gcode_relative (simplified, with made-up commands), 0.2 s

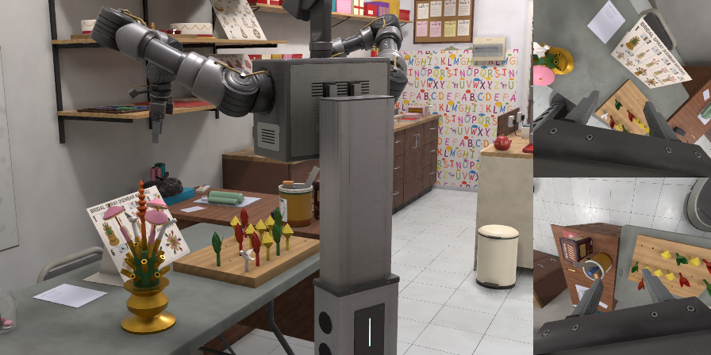R 535 -345 499, 29 -16 -94, -72 62 -32, 68. L 501 325 527, 26 3 -97, 85 -47 21, 78. Base. Camera -1416 1046 769, 85 -50 -19, -51 -86 -2

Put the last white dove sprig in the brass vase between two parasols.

M100 (base) 0.0 0.0 -5.8
